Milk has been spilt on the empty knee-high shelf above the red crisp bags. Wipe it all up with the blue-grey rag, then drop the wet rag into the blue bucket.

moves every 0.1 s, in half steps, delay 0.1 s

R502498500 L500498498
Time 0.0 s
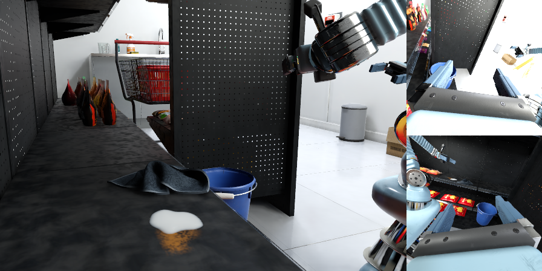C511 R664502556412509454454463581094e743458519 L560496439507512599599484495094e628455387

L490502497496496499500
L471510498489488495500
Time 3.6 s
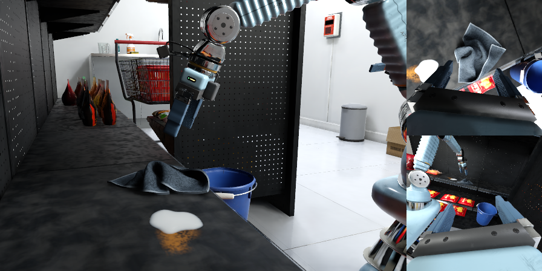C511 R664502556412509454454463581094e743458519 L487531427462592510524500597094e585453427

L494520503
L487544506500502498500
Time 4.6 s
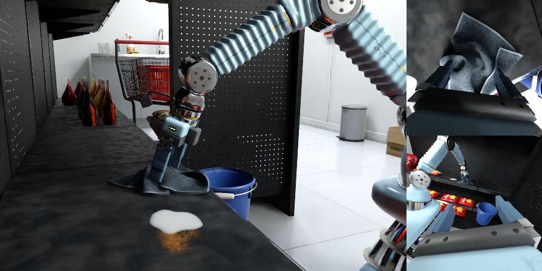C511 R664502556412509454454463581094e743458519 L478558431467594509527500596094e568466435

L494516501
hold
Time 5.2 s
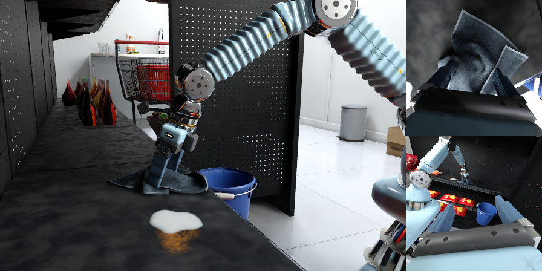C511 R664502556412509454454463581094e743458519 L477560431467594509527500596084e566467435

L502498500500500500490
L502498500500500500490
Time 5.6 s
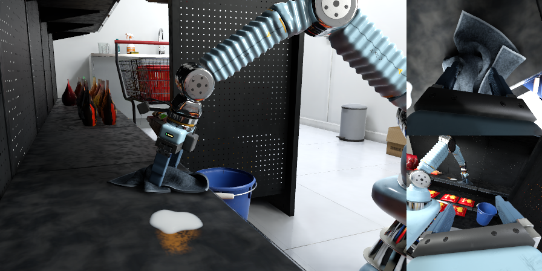C511 R664502556412509454454463581094e743458519 L477560431467594509527500596065e566467435

L502496500500500500490
L502496500500502500490
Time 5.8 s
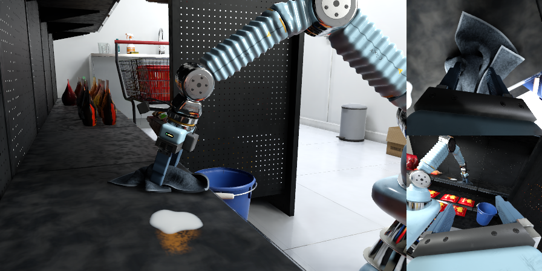C511 R664502556412509454454463581094e743458519 L477560431467594509527500596055e567467435

L502496500500502500490
L500496500500500500490
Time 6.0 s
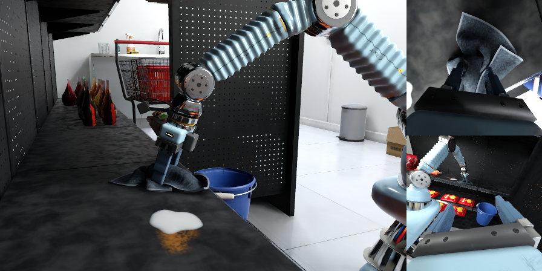C511 R664502556412509454454463581094e743458519 L477560431467594510528500596045e567467435

L500492500500498500490
L503472494500498500490
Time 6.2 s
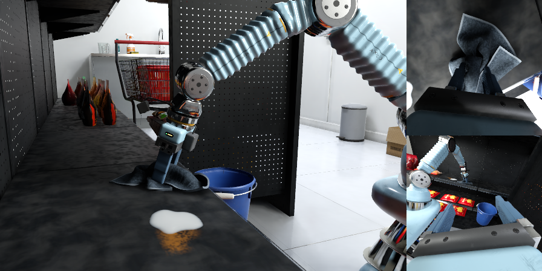C511 R664502556412509454454463581094e743458519 L477559431467594509527500596035e567467435

L504448487500496502490
L508430473500492502490
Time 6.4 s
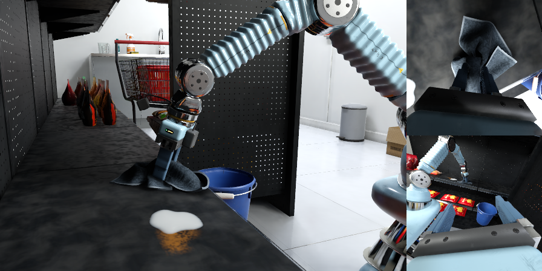C511 R663502556412509454454463581094e743458519 L477555430467594509526500597026e569465435

L512428456500488502490
L518450437500486502490
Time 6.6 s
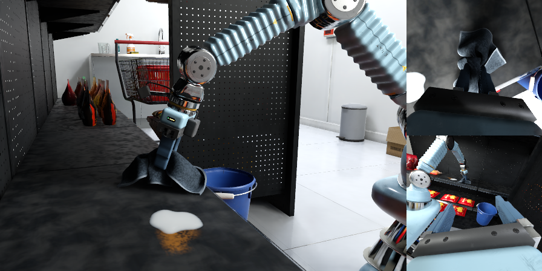C511 R664502556412509454454463581094e743458519 L478547426466594508522500598020e572462433

L522482422500486502490
L520512427500488500491
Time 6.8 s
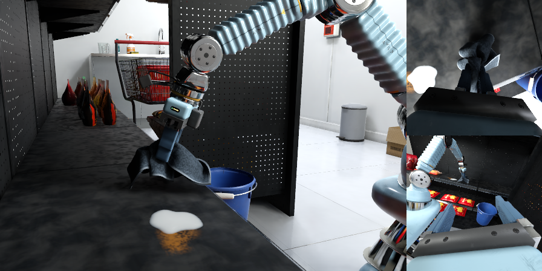C511 R664502556412509454454463581094e743458519 L481545418465593506517500599017e574461431

L518530439500490500491
L514544454500492502492
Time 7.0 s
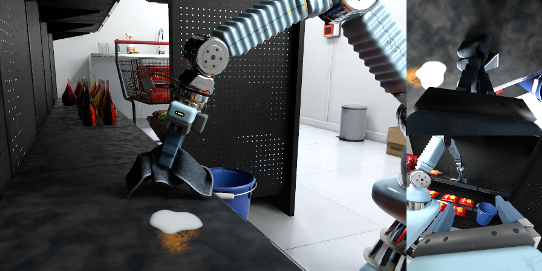C511 R664502556412509454454463581094e743458519 L482547413465594505514500599016e574461430

L511548462500494502492
L508546471500494500500
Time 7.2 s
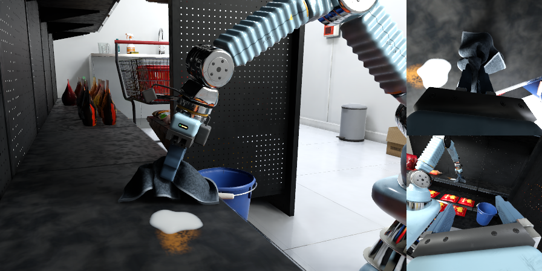C511 R664502556412509454454463581094e743458519 L483554407464593504511500599016e572463428

L507540477
L504522487
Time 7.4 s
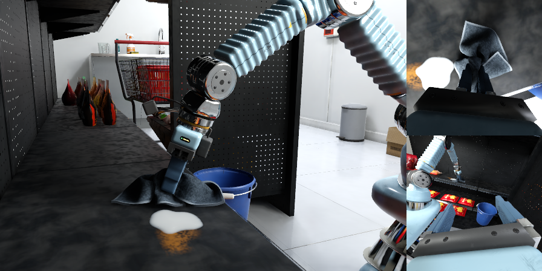C511 R663502556412509454454463581094e743458519 L484559405464593504510500599016e570464428

L503506494
hold
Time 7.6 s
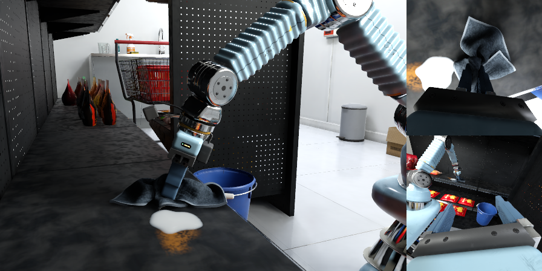C511 R664502556412509454454463581094e743458519 L484559404464593504510500600016e570464427

hold
hold
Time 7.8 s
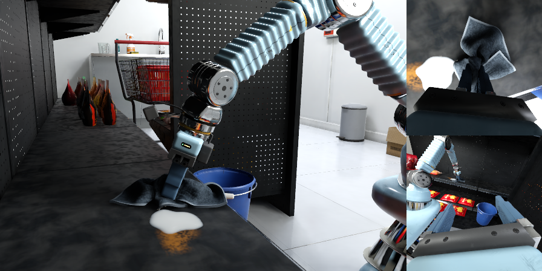C511 R664502556412509454454463581094e743458519 L484559404464593504510500600016e570464427

hold
hold
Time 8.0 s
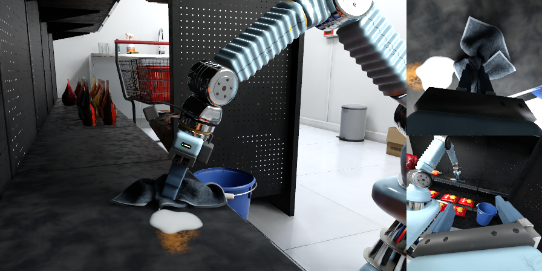C511 R664502556412509454454463581094e743458519 L484559404464593504510500600016e570464427

L513502480500494500500
L525502458500490500500
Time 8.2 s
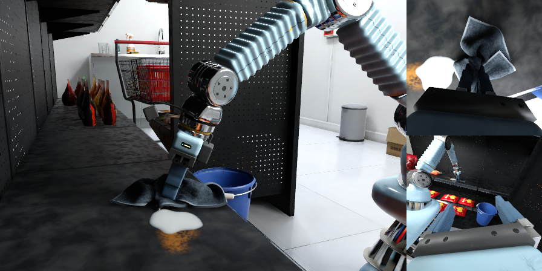C511 R664502556412509454454463581094e743458519 L485559403464593503509500600016e570464427

L531502443500486500500
L534500437498486498500
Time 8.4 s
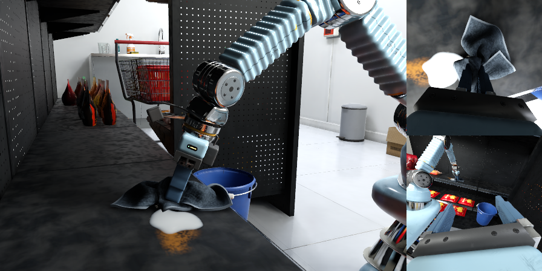C511 R664502556412509454454463581094e743458519 L487559399463593503506499600016e571464426

L535500435500486498500
L533502431500484498500
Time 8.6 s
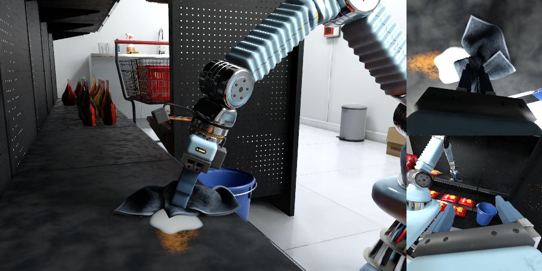C511 R664502556412509454454463581094e743458519 L491559391464593500499500600016e572463424

L525502430500484500500
L516500429500486500500
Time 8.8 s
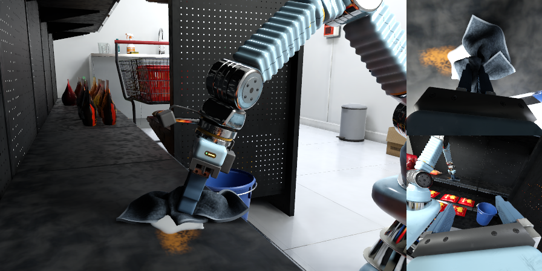C511 R664502556412509454454463581094e743458519 L494559384464593498494500600016e572463422

L504500429500486500500
L487502435498488500500e477528479
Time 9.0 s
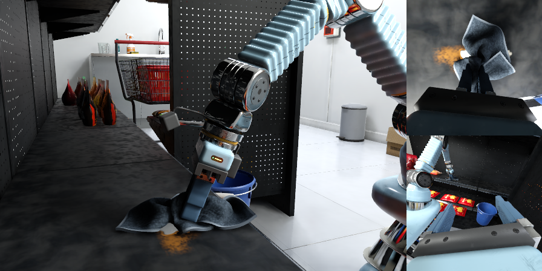C511 R664502556412509454454463581094e743458519 L494559376464593497489499599016e571465420

L464502457e469534482
L447500483500500500500
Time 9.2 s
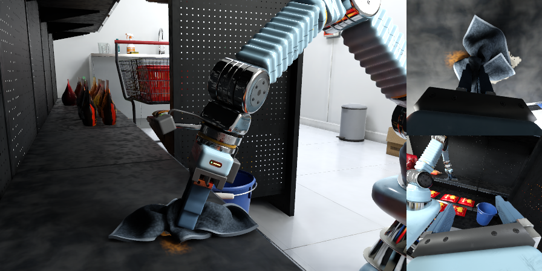C511 R664502556412509454454463581094e743458519 L491559371464593495487500599016e568468418

L444502516500506500500
L449502541500510500500
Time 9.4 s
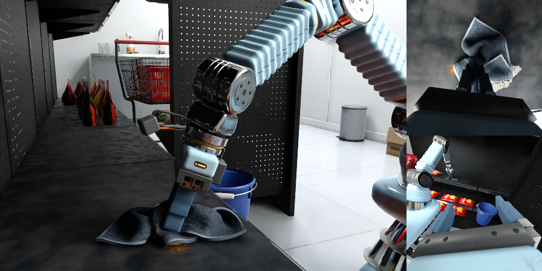C511 R664502556412509454454463581094e743458519 L485559372464593496489500599016e565471418

L458500558500512500500
L465500567500514500500
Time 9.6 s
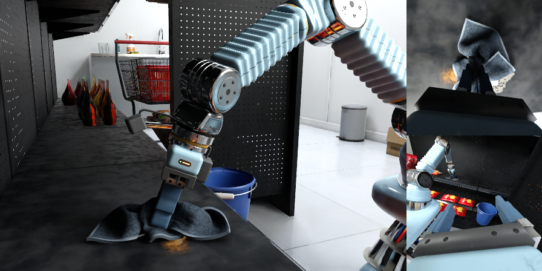C511 R664502556412509454454463581094e743458519 L481559377464593497493500600016e563473420

L475500570500514500500
L486500575502512500500
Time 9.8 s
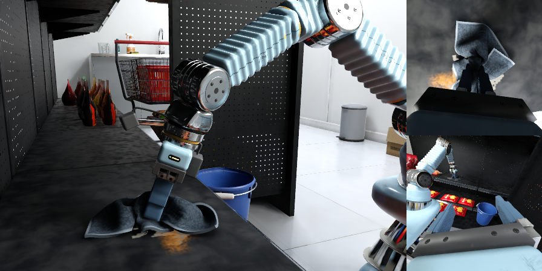C511 R664502556412509454454463581094e743458519 L478559384464593499498501600016e562473422

L502500572502512500500
L517500562502512500500
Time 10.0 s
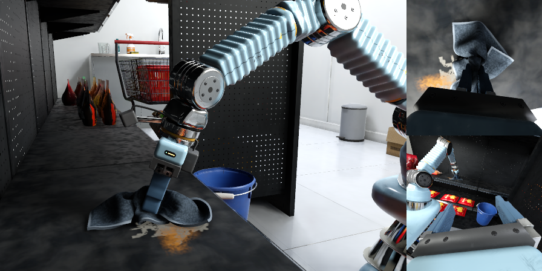C511 R664502556412509454454463581094e743458519 L478559391464593500502500600016e563471425

L536500529500504500500
L549500491500496500500
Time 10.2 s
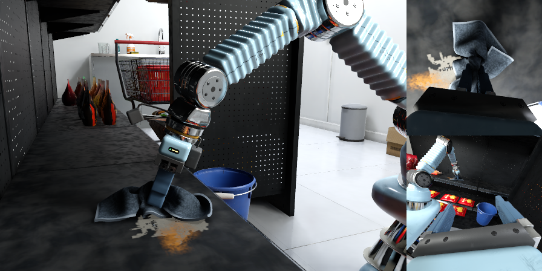C511 R663502556412509454454463581094e743458519 L481559395463593501503501600016e566468426

L549500459502492500500
L538500442502490498500
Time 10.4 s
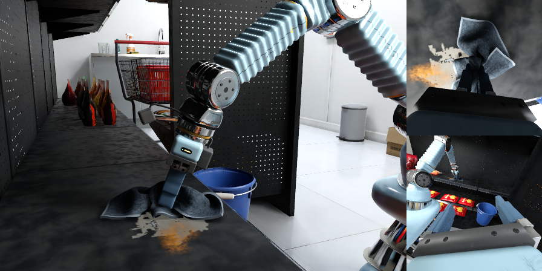C511 R664502556412509454454463581094e743458519 L486559392463593500500500600016e569466424

L527500434500488498500
L518500429500486498500
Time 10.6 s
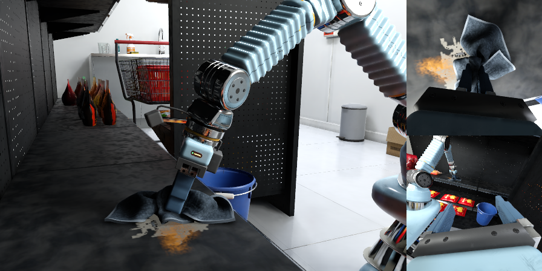C511 R664502556412509454454463581094e743458519 L488559385464593499496500600016e569466422

L510500428500486500500
L498500430500488500500
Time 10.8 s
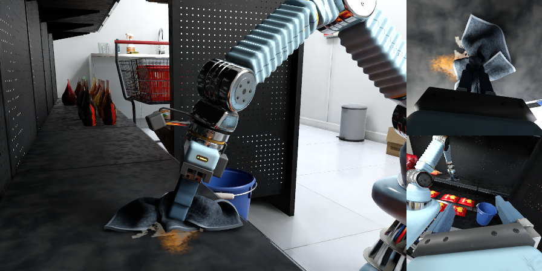C511 R664502556412509454454463581094e743458519 L490559377464593497491500600016e568467420

L480500440498490500500
L461500455
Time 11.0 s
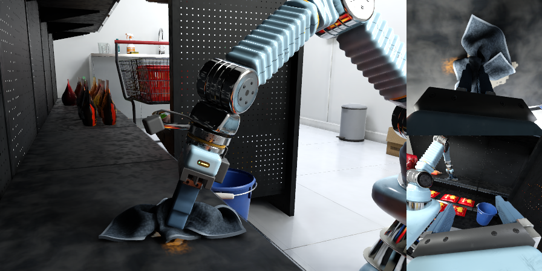C511 R664502556412509454454463581094e743458519 L488559371464593496488500599016e565470418

L448500487500500500500
L444500520500506500500
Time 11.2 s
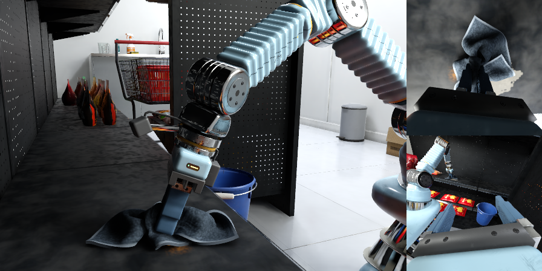C511 R664502556412509454454463581094e743458519 L483559369465593496488500599016e562475417

L450500545500510502500
L458498560500512502500
